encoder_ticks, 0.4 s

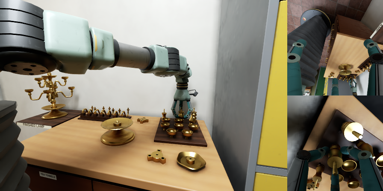R joints 69 80 -80 34 -113 97 -39, 300 -795 950, 0 0 -100, -80 61 0, 32, tips 0 -24 146, 21 12 146, -21 12 146. L joints 88 30 -64 106 -116 125 40, 430 73 1153, -14 -28 -95, 99 4 -15, 142, tips 0 82 147, 71 -41 147, -71 -41 147. Torso joints 431. Base. Camera -272 -296 1198, 89 -42 -18, -43 -90 -2
2837,2958,1141,2433,765,3156,1601,32,0,-24,146,21,12,146,-21,12,146,3054,2394,1322,3253,724,3469,2500,142,0,82,147,71,-41,147,-71,-41,147,431,0,0,2048

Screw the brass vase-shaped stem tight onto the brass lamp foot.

2835,2956,1141,2427,767,3154,1598,25,0,-17,145,16,9,144,-16,9,144,3054,2394,1322,3252,724,3469,2500,142,0,82,147,71,-41,147,-71,-41,147,431,0,0,2048
